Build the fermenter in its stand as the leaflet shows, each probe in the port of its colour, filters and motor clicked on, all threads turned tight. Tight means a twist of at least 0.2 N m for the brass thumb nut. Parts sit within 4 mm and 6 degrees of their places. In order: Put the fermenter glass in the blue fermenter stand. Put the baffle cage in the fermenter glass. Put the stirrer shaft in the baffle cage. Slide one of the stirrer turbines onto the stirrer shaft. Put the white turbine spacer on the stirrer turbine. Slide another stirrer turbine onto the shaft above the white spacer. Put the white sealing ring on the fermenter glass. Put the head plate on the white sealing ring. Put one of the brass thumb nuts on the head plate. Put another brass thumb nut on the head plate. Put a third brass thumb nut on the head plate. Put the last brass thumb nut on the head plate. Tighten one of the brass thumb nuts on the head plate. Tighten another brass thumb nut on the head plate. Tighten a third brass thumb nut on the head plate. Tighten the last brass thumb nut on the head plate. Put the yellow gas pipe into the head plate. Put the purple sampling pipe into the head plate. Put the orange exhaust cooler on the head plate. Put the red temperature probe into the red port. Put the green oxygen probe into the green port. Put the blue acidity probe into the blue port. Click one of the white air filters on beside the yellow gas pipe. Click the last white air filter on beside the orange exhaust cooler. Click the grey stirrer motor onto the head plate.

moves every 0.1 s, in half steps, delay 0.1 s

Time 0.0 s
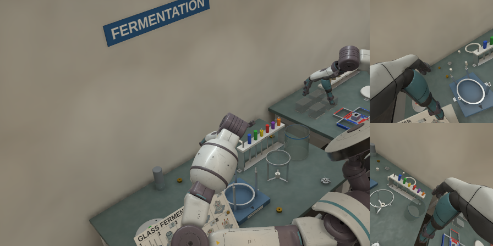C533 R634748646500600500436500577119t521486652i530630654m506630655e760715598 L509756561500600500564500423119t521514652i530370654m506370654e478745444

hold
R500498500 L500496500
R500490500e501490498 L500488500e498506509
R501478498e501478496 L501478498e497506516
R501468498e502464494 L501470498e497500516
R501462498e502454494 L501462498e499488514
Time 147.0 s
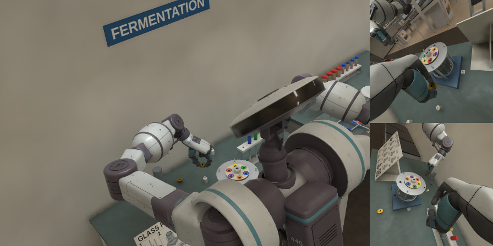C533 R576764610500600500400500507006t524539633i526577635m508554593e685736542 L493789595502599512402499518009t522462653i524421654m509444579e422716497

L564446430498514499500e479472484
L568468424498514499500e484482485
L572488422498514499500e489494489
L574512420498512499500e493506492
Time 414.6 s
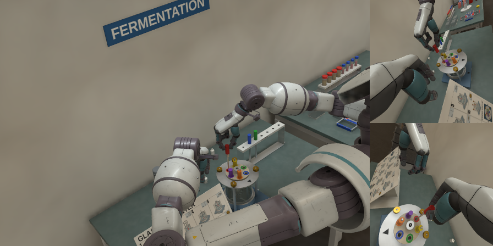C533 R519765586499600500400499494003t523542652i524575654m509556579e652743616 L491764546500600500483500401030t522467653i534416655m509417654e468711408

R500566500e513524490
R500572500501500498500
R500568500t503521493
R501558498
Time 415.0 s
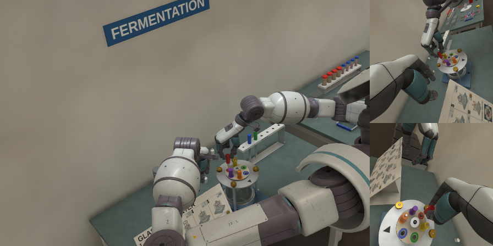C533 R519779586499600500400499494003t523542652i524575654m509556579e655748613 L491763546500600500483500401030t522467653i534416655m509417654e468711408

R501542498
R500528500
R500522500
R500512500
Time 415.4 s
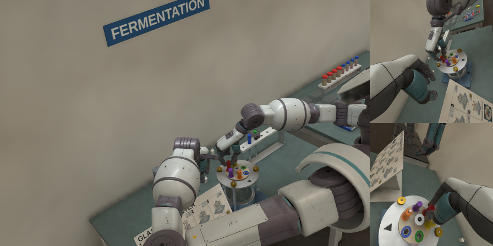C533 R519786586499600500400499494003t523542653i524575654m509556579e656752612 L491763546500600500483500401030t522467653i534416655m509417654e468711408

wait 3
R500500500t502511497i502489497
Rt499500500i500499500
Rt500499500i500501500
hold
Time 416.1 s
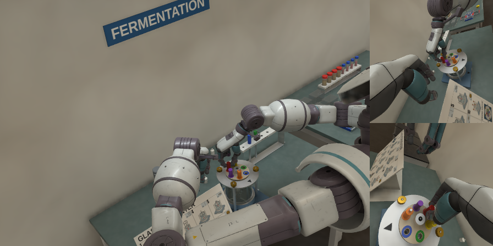C533 R519787586499600501400499494005t522541653i524576655m509556579e656752612 L491764546500600500483500401030t522467653i534416655m509417654e468711408

Rt501500500i500500499
Rt501500500i500501500
Rt500495500i499505500m500500501
Rt499493500i499507500m500501504
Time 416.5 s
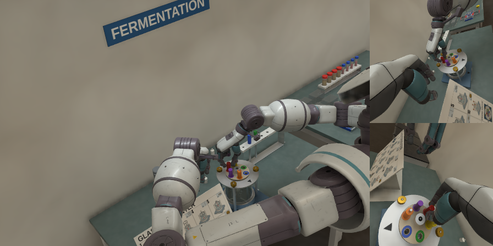C533 R519787586499600501400499494007t523540653i524578655m509556579e656752612 L491764546500600500483500401030t522467653i534416655m509417654e468711408

Ri499505500m500499508
Rt499497500i500501500m500496507
Rm500499507
Rm499502504
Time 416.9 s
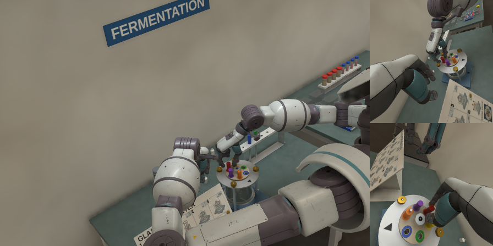C533 R519787586499600501400499494015t522533653i523583655m509553587e656752612 L491764546500600500483500401030t522467653i534416655m509417654e468711408

Rm499502504
hold
hold
R500480500m500499502
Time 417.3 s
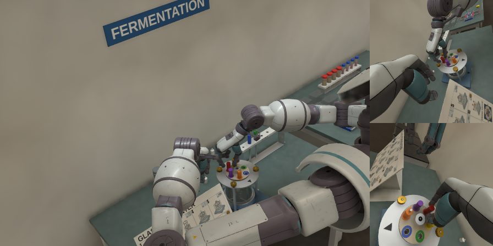C533 R519787586499600501400499494015t522533653i523583655m508555591e656752612 L491764546500600500483500401030t522467653i534416655m509417654e468711408

R502458504t500498500i500502500
R509438517500504500500
R522438537498510499500
R538462565498518499500i499501500
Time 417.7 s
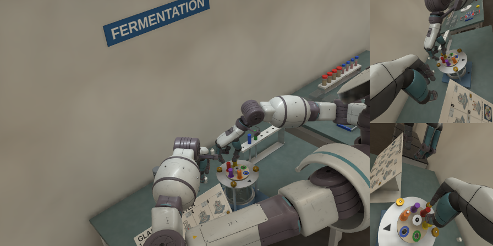C533 R521778588499600501400499496017t521531653i523584655m508554593e657747614 L491764546500600500483500401030t522467653i534416655m509417654e468711408

R550492589498524499500e561482512
R557514600500528500500e571490507
R557514600500528500500e570490504
R557514597500528500500
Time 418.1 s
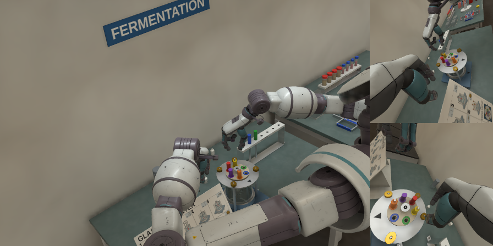C533 R531776606500600500401500513018t521531653i523585655m508554593e670744616 L492764546500600500483500401030t522467653i534416655m509417654e468711408

R556512598500528500500
R557514597501528498500
R556514598501528498500
R556514598501528498500
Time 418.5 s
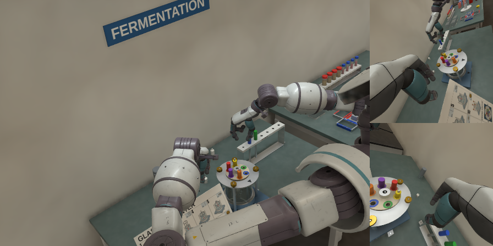C533 R542779626500600500405500532018t521531653i523585655m508554593e681743615 L491764545500600500483500401030t522467653i534416655m509417654e468711408

R556514598500530500500e544488499
R557512597500530500500e541486499
R554512594502528501500e535488497
R546514581503524500500
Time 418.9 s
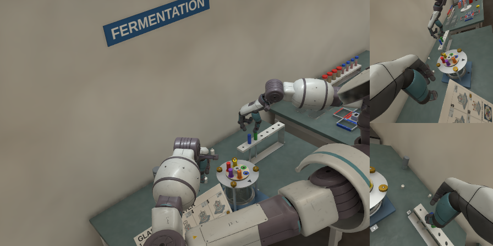C533 R554782646500600499414500551018t521531653i523585655m508554593e690741615 L491764546500600500483500401030t522467653i534416655m509417654e468711408

R538518565501518498500
R524522538501510498500
R509524517
R500518503
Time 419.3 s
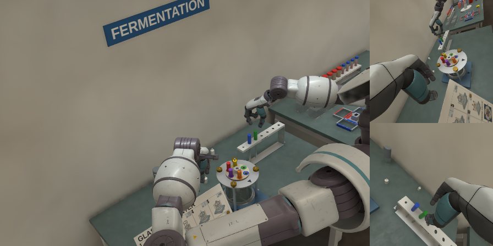C533 R560785658500600499420501560018t521531653i523585655m508554593e693741614 L491764546500600500483500401030t522467653i534416655m509417654e468711408

R500508500
hold
hold
R498516499
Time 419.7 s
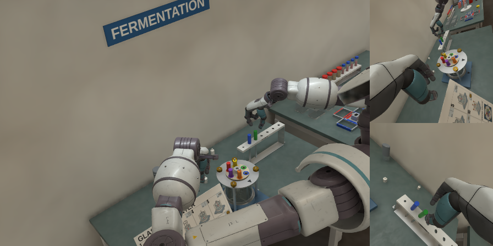C533 R560787658500600500420500560018t521531653i523585655m508554593e693742614 L491763546500600500483500401030t522467653i534416655m509417654e468711408

R498532499
R500544497
R498540499500500503500t500501500i500499500
R500536497t500505500i501496500
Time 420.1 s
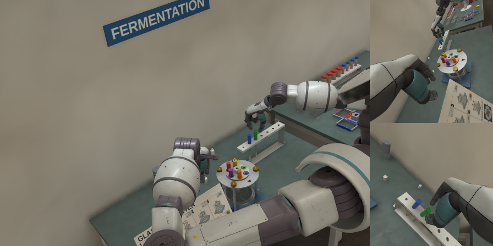C533 R560794658500600500420500560017t521531653i523584655m508554593e693745612 L491764546500600500483500401030t522467653i534416655m509417654e468711408

R500526500
Rt500504500i500496500
R500506500t499500500i500499500
Rt500504499i500495499m500500499
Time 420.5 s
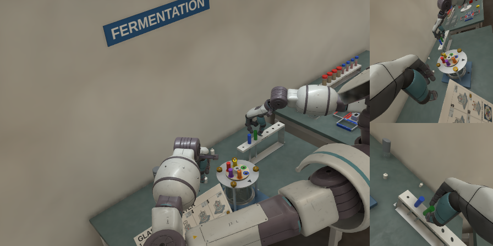C533 R560798657499600500420500560011t521536653i523580655m508554593e693746612 L491763546500600500483500401030t522467653i534416655m509417654e468711408

Rt500500501i500499500m501500500
Rt500503500i500497500
Rt500503501i500497501m500500501
Rt500505500
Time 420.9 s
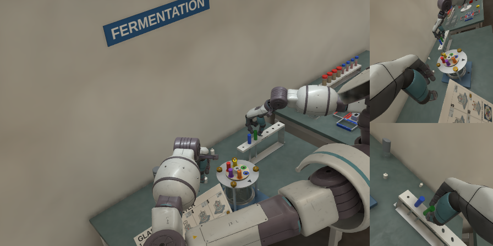C533 R560798657499600500420500560006t521539653i523577655m509554593e693746611 L491763546500600500483500401030t522467653i534416655m509417654e468711408

Rt500505500i501495500
Rt500505499i501495499
Rt501513496i502486496m500500497
Rt502521492i503479492m500499496
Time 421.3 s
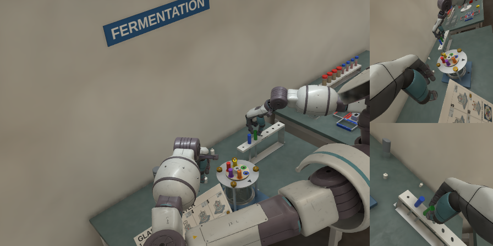C533 R560798657499600500420500560003t521541654i524575655m509554592e693746612 L491764546500600500483500401030t522467653i534416655m509417654e468711408

Rt503523492i504477491m500499496
Rt503524492i504476491m500500496
Rm500500496
Rm500500496
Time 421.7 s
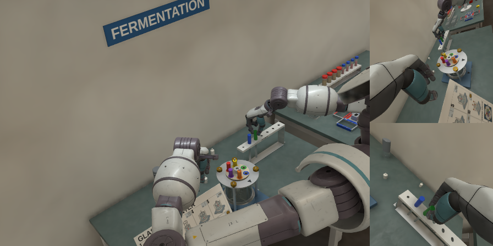C533 R560798657499600500420499560002t521542653i524574655m509554587e693746611 L491764546500600500483500401030t522467653i534416655m509417654e468711408

Rm500500496
R500488500
R500470500m500500496
R500446500
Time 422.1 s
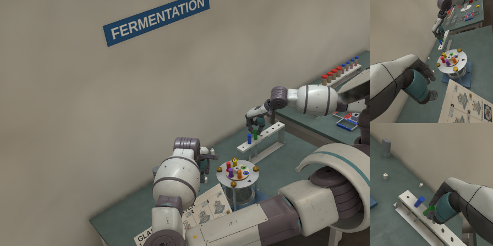C533 R560795658499600500420499560002t521542653i524574655m509554583e693745612 L491764546500600500483500401030t522467653i534416655m509417654e468711408

R501428498t504523492m500501497e499468514
R498412499e497462518
R500406500e495462516
R498408499m500501499e492466514
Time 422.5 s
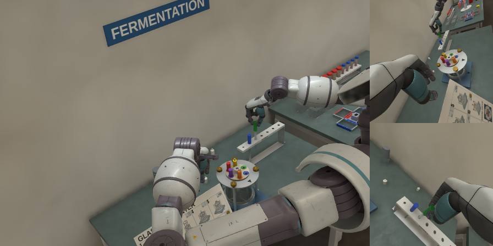C533 R560779657499600500420499560002t521542653i524574655m509555580e693739615 L491763546500600500483500401030t522467653i534416655m509417654e468711408

R500408500e491466515
R502414484498494499500e499468512
R509426456500482497500
R514432433501470498500
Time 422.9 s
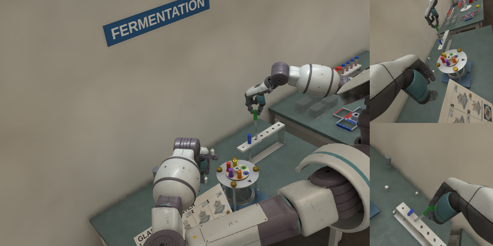C533 R561762654500600500417500556003t521542653i524574655m509556579e693732617 L491764546500600500483500401030t522467653i534416655m509417654e468711408

R519446419500464500500
R520450415498462499500
R518450415498462499500
R512452413497462500500
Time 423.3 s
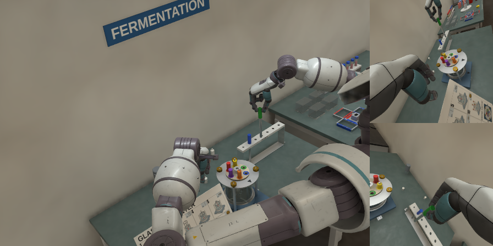C533 R565751637500600501406500533003t521542653i524574655m509556579e698728617 L492763546500600500483500401030t522467653i534416655m509417654e468711408

R507456412497462500500
R497464409498462499500e492486507
R484472407498462499500
R465484408497462498500
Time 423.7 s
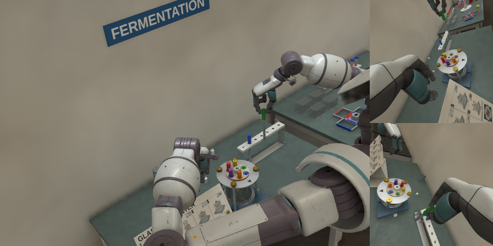C533 R565743619500600501400500507003t521542653i524574655m509556579e698726618 L492764546500600500483500401030t522467653i534416655m509417654e468711408

R449496413497462498500
R437508421498462499500
R428518429497462500500
R426520435497462500500
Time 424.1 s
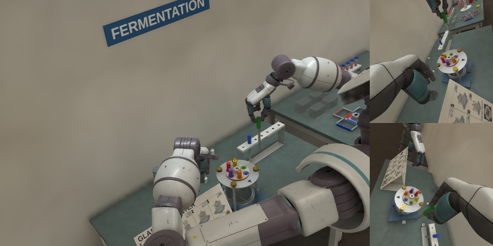C533 R553744602501600501402501481002t521542653i524574655m509556579e683730620 L491764546500600500483500401030t522467653i534416655m509417654e468711408

R426522438500462500500
R433522446500466500500e417514499
R443520453500472500500e431510497
R458520465499480502500
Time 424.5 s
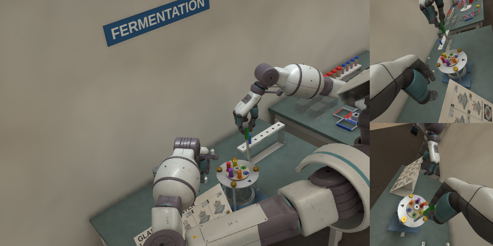C533 R539748591501600500409501458002t521542653i524574655m509556579e665733620 L491763546500600500483500401030t522467653i534416655m509417654e468711408

R477522480499490502500
R493518492500496500500t505524492
hold
R500502500
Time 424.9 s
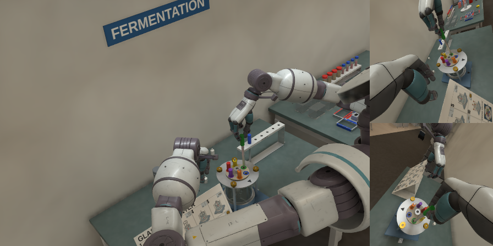C533 R536751588501600500412501453002t521542653i524574655m509556579e662735619 L491763546500600500483500401030t522467653i534416655m509417654e468711408

hold
hold
hold
R502498501499500502500
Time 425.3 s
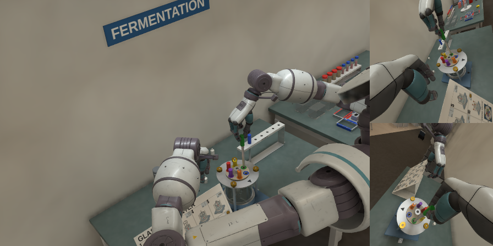C533 R536752588501600500412501453002t521542653i524574655m509556579e662735619 L491764546500600500483500401030t522467653i534416655m509417654e468711408

R503502502498500503500
R503508502498500503500
R503510500499500504500
R500510500
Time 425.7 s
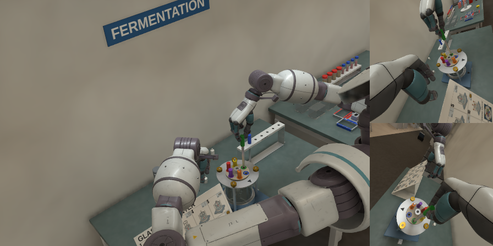C533 R536753588499600499412498453002t521542653i524574655m509556579e664737619 L491764546500600500483500401030t522467653i534416655m509417654e468711408

R500510500
R500512500
R501510498
R500510500
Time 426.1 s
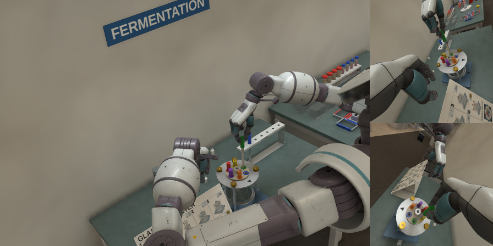C533 R536755588498600499412498453002t521542653i524574655m509556579e664738618 L491764546500600500483500401030t522467653i534416655m509417654e468711408

hold
R500502500
hold
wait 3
R500516500
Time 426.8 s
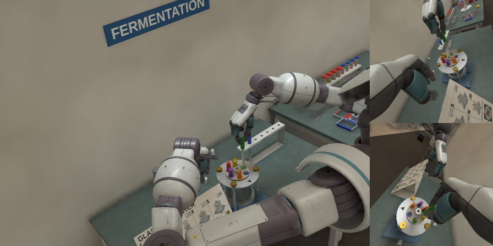C533 R536756588498600499412498453002t521542653i524574655m509556579e665738618 L491764546500600500483500401030t522467653i534416655m509417654e468711408

R500534500
R500552500
R500558500
R500564500
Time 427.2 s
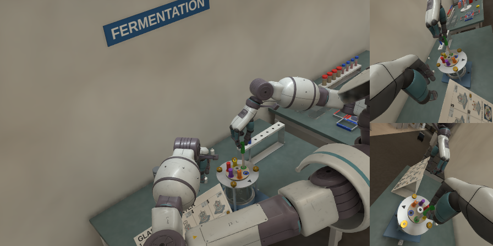C533 R536765588498600499412498453002t521542653i524574655m509556579e666743616 L491764546500600500483500401030t522467653i534416655m509417654e468711408

R501566498498500499500
R501564498
R501558498e509518492
R500544500
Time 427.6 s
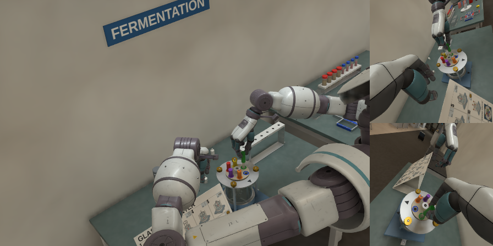C533 R536778588499600498412498453002t521542653i524574655m509556579e668748614 L491764546500600500483500401030t522467653i534416655m509417654e468711408

R500532500
R500524500
R500518500
R500510500
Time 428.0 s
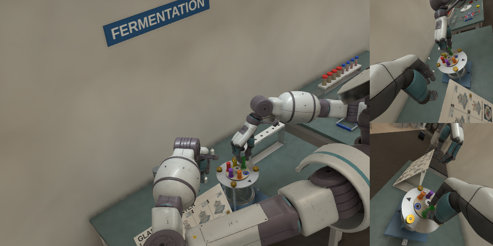C533 R536784588499600498412498453002t521542653i524574655m509556579e669750613 L491763546500600500483500401030t522467653i534416655m509417654e468711408

hold
hold
Rt504518494i503482494
Rt501506498i501494498
Rt500499500i500501500
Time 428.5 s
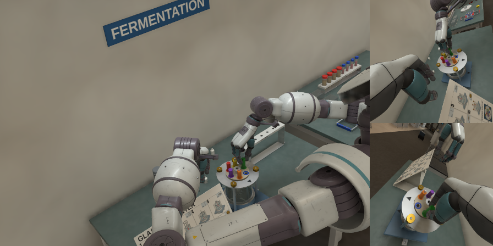C533 R536784588499600499412498453003t522542653i524575655m509556579e669750613 L491764546500600500483500401030t522467653i534416655m509417654e468711408

hold
hold
Rt500499500i500501500
Rt500497500i499502500
Rt500493499i499506499m500499503
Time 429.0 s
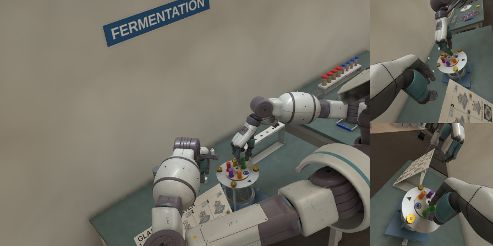C533 R536784588499600498412498453007t521539653i524577655m509556579e669750613 L491764546500600500483500401030t522467653i534416655m509417654e468711408

Rt500493500i499506500m500498505
Rt500496500m500499509
Rm500500508
hold
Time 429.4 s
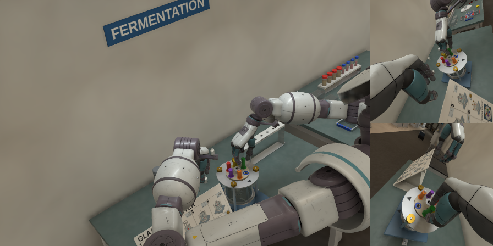C533 R536784588499600498412498453015t521533653i523583655m509554586e669750613 L491764546500600500483500401030t522467653i534416655m509417654e468711408

Rm500500503
Rm500500503
hold
Rm500500502
hold
R500498500
R500482500
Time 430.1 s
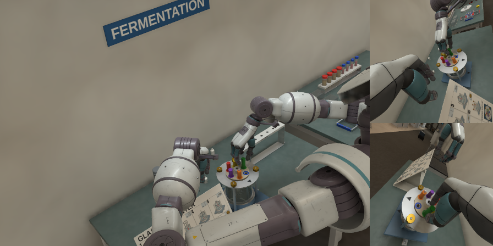C533 R536784588499600498412498453015t521533653i523583655m509554592e669750613 L491764546500600500483500401030t522467653i534416655m509417654e468711408

R500462503t500499500
R503442515t500498500i500501499
R509438535
R516464565501500498500
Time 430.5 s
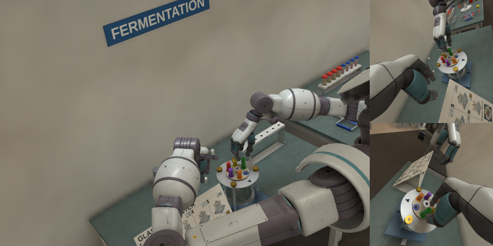C533 R537776590498600499412498453017t521532653i523584655m509554593e669746615 L491763546500600500483500401030t522467653i534416655m509417654e468711408

R522496590i500501500
R523520601
R523520604
R523518604
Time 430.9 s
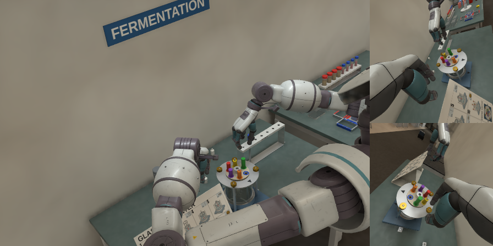C533 R541775608499600499412499453018t521531653i523584654m509554593e673744616 L491764546500600500483500401030t522467653i534416655m509417654e468711408

R525518602e512486504
R523520601503500500500
R525518602
R523520601
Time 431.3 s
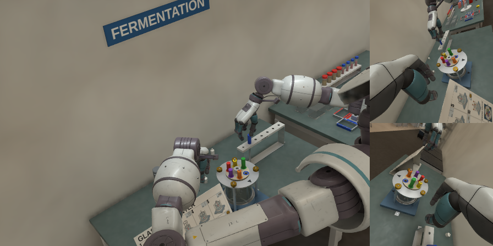C533 R546779629499600499412499453018t521531653i523584654m509554593e674742616 L491763546500600500483500401030t522467653i534416655m509417654e468711408

R523518598501502498500
R518520582
R514522564
R508524536
